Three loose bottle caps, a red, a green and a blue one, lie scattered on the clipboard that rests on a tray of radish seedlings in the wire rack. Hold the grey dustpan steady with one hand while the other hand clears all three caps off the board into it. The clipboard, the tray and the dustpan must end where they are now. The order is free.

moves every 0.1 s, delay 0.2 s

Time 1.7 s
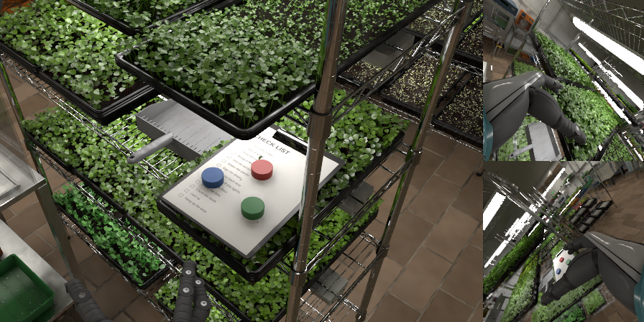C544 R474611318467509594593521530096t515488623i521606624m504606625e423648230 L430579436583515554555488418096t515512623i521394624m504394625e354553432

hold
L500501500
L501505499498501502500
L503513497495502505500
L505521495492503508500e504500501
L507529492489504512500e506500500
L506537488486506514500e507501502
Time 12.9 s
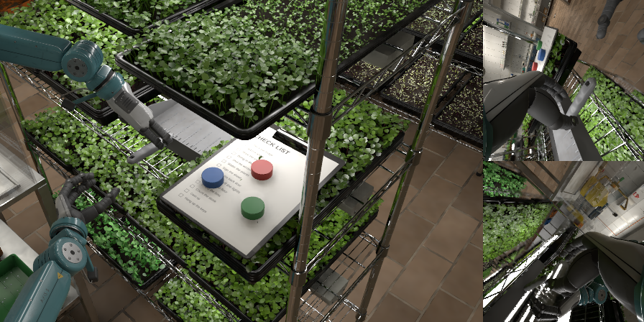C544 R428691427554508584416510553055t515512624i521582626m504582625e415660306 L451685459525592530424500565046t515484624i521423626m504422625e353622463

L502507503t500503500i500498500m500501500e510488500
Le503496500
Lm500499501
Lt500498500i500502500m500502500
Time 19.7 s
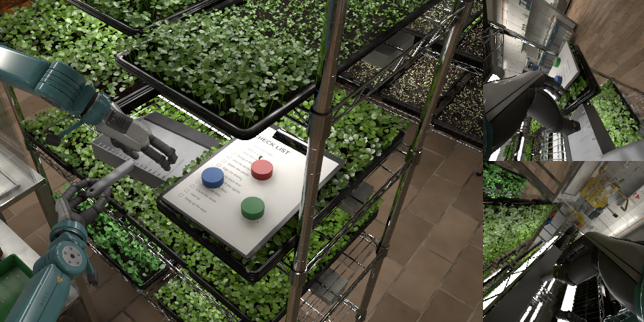C544 R428692426554508584416511553013t515532624i521556624m504563626e415661305 L457672428527592528411512544066t515494624i521413625m504413625e360635461

L540492481505501498500
L543494480508502499500
L539496482509503499500
R500500500500499500500t504514496i500496499m501489496 L529498487508503499500
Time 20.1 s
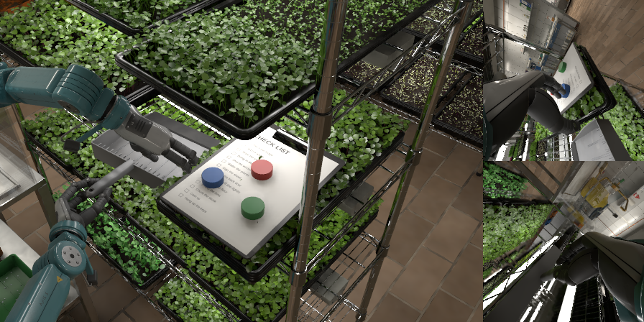C544 R428692425554508584416511553013t515532624i521556624m504563626e415661305 L469668422529591531411513545066t515494624i521413625m504413625e375648454

L520499492507503500500
L512500496504502500500
L507500498502501500500
L503500499
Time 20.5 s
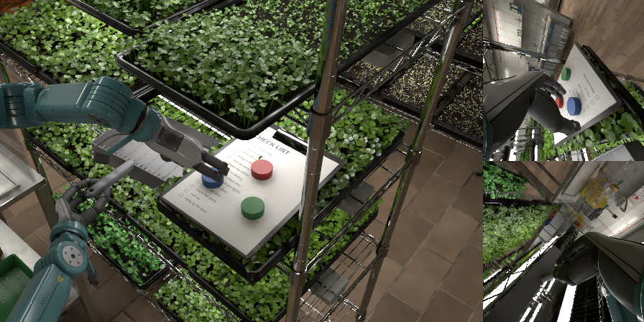C544 R428692425553508584416511553012t515532624i521556624m504563626e415660305 L483667417530586541413507550066t515494624i521413625m504413625e391652445

hold
L500500500
hold
Lt500497500i500502500m500502500
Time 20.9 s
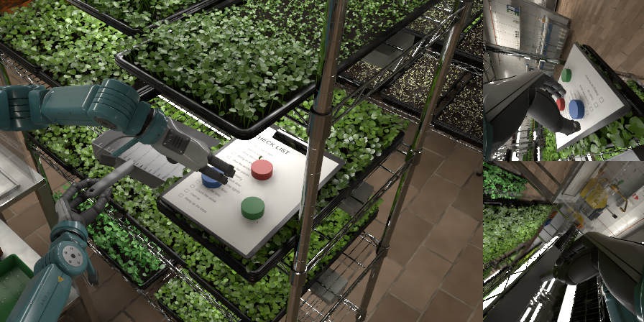C544 R428692425553508584416511553012t515532624i522556624m504563626e415660305 L485667416531585542414506550066t515494624i521413625m504413625e393652444

L502506503t501495500i500503500m500501500
L505514506t500498500i500502500
Rm501488495 L505516507m500501500
L504513506
L502508504
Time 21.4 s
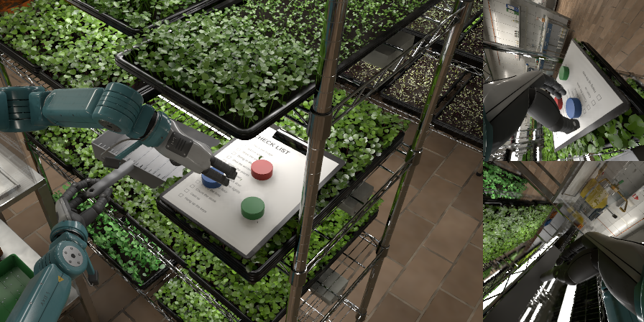C544 R428692425553508584416511553012t515532624i522556624m504563626e415660305 L486671418530585542414506550061t515491624i521415625m504414625e392652444

hold
hold
Lt501495500i500505500m500504500
Lm500505500
Lt501495500i500506500m500505500
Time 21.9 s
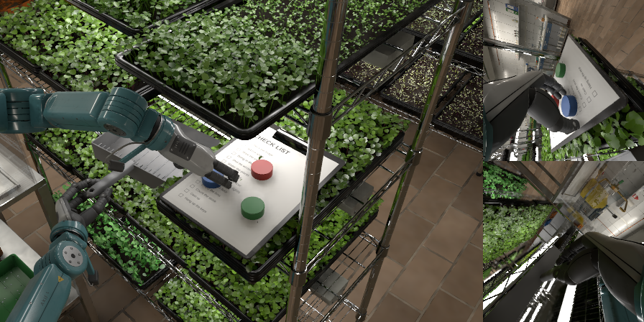C544 R428692425553508584416511553012t515532624i522556624m505563626e415660305 L487674419531585542414506550061t515491624i521415625m504414625e391653444

Lt500495500i500505500m500505500
Li500505500m500505500
Lt500496500i500505500m500505500
Lt500496500i500504500m500505500
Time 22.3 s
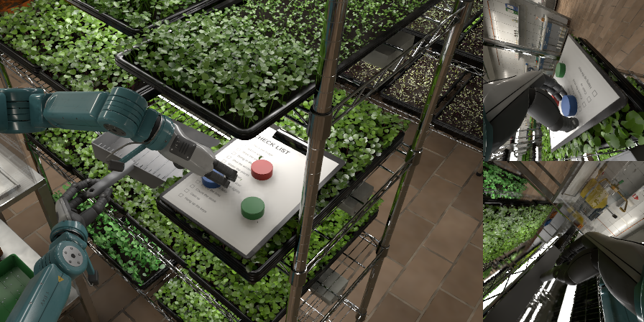C544 R428692425553508584416511553012t515532624i522556624m505563626e415660305 L487673419530585542414506550051t515487624i521422625m504420625e391653444

Lt501496500i500504500m500505500
Lt501496500i500504500m500505500
Rt504514495i499497499m500488494 Lt501500500i500501500m500505500
Lm499500500
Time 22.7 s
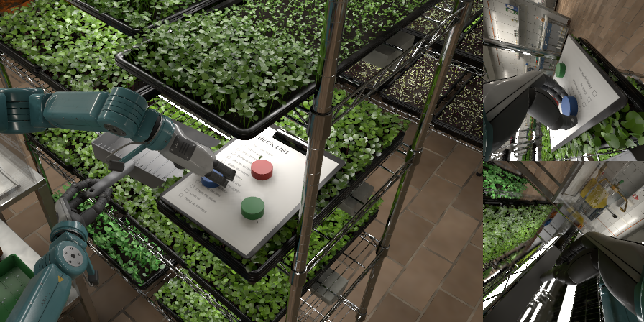C544 R428692425553508584416511553012t515532624i522556624m505563626e415660305 L487674419530585542414506550041t515483624i521427625m504426625e391653444

Lt501494500i500503500m500501500
Lt501487498i500507499m500502499
hold
L500498499t501488498i500508498m500505498
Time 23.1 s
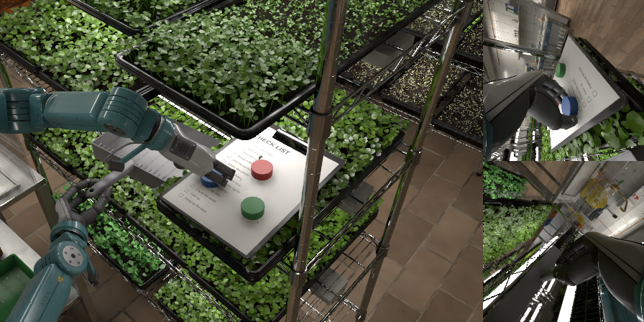C544 R428692425554508584416511553012t516532624i521556624m504563625e415660305 L487673419530585542414506550039t515482624i521428625m504428625e391653444

L499494497t500490499
L497489496m500505499
L497488496
L497490497
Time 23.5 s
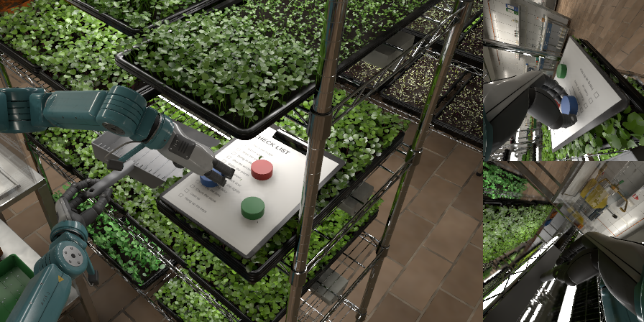C544 R428692425553508584416511553012t516532624i521556624m504563625e415660305 L486672418530585542414506550036t515480624i521430625m504429625e391653444

L498494498
hold
hold
hold
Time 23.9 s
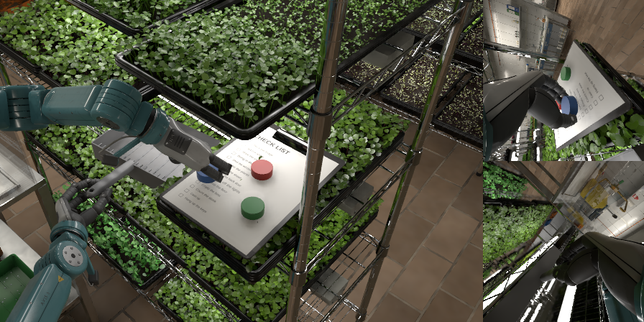C544 R428692425553508584416511553012t516532624i521556624m504563625e415660305 L485668417531585542414506550036t515480624i521430625m504430625e392652444

L495500508499499499500
L489499517496498498500
L483499526494497498500
L478500531494496499500
L473502536494496499500
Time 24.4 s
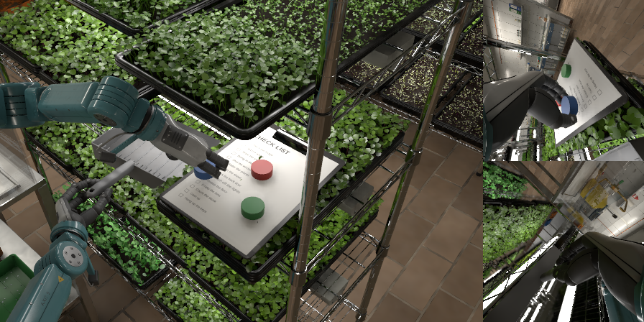C544 R428692425553508584416511553012t516532624i521556624m504563625e415660305 L483668420531586540413509549036t515480624i521430625m504430625e388651446

L470504539495496498500
L467508539496496499500
L467512537498497500500e453449522
L471516534500498500500e468425518
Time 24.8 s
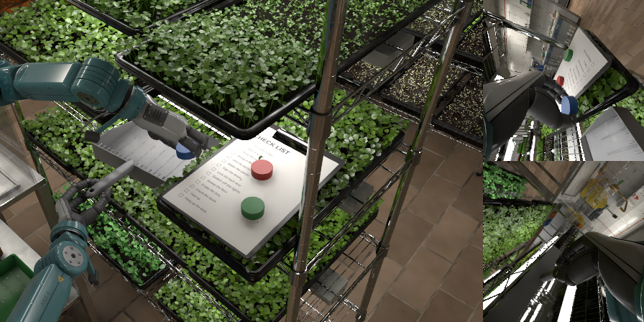C544 R428692425553508584416511553012t516532624i521556624m504563625e415660305 L472669436531588535411515543036t515480624i521430625m504430625e371644457

L474519529502500501500e486412510
L474525526503501502500t500488498i499506499m501504499e496435501
L474531524504501502500
L477532522505501502500t500489498
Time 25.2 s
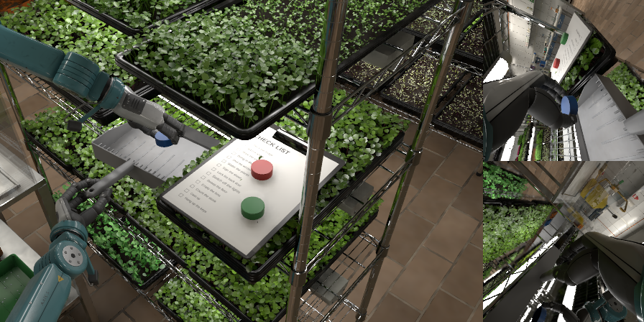C544 R428692425553508584416511553012t516532624i521556624m504563625e415660305 L459676450531589535410515540036t515480624i521430625m504430625e357615464

L482531517505502502500
L488527511505502502500
L492523507504502502500
L494518505503501501500
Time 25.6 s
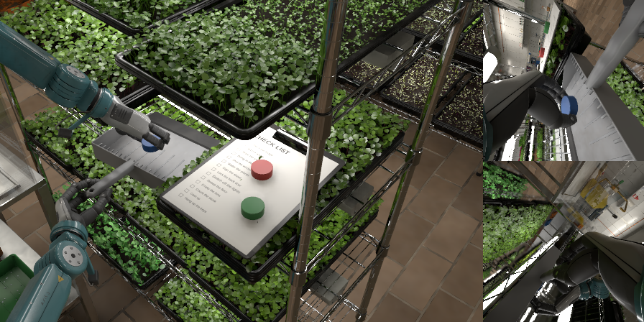C544 R428692426554508584416511553012t516532624i521556624m504563625e416660305 L449689460529587540410510543036t515480624i521429625m504429625e355609464

L496513504502501500500t500490498m500504499
L498508502502500500500t500496500i500503500m500502500
Lt500501500i500499500m500499500
Li500499500
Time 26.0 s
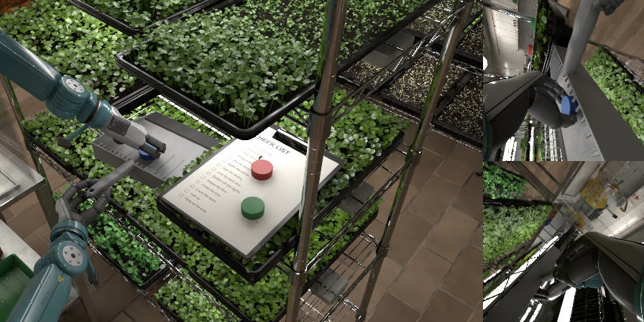C544 R428692426553508584416511553012t516532624i521556624m504563625e416660305 L446697462529585543411507546036t515480624i521429625m504429625e355614464

Lt500501500i500498500m500498500
Lt501502500i500498500m500498500
Lt501504500i500496500m500496500
Lt501509500i500489500m500490500
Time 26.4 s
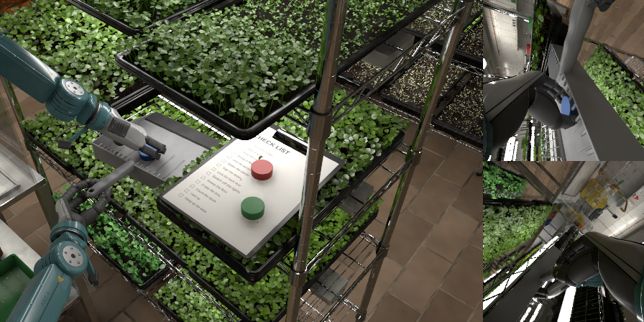C544 R428692425554508584416511553012t516532624i521556624m504563625e416660305 L446698463529585545411506546039t514482624i521428625m504428625e355614464

Lt501510500i500488500
Lt502509500i500492500
Li500498500
Li500501500
